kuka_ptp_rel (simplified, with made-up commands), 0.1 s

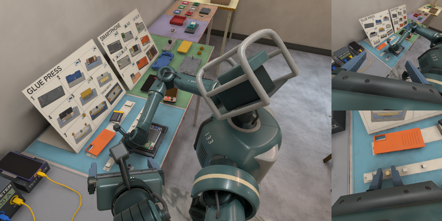R joints 91 15 -113 100 -136 73 105, 526 -26 37, 64 -4 -77, -7 -100 0, 25. L joints 57 96 1 108 -36 85 -25, 293 314 492, 47 -72 -50, -87 -48 -12, 110. Torso joints 487. Base. Camera 138 585 932, 18 -72 -67, -96 -27 4

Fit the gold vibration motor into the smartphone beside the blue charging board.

L: PTP_REL {A1 -0.10, A2 0.04, A3 0.09, A4 0.01, A5 0.03, A6 -0.03, A7 -0.01}
